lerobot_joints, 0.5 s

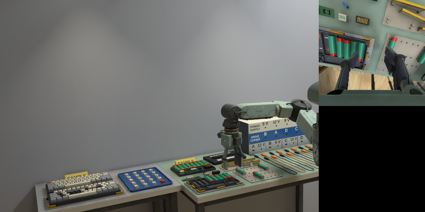R joints 42 104 -78 117 -72 94 79, 622 134 866, 0 0 -100, -4 -100 0, 69. Torso joints 561. Camera -548 1328 1453, 81 -56 -18, -58 -82 -6
{"j1.pos": 42.2, "j2.pos": 104.1, "j3.pos": -77.8, "j4.pos": 116.9, "j5.pos": -72.1, "j6.pos": 94.0, "j7.pos": 79.3, "grip.pos": 58, "t1.pos": 561.5}

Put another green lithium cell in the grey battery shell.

{"j1.pos": 59.3, "j2.pos": 109.1, "j3.pos": -78.5, "j4.pos": 122.8, "j5.pos": -67.8, "j6.pos": 88.8, "j7.pos": 124.8, "grip.pos": 58, "t1.pos": 561.4}
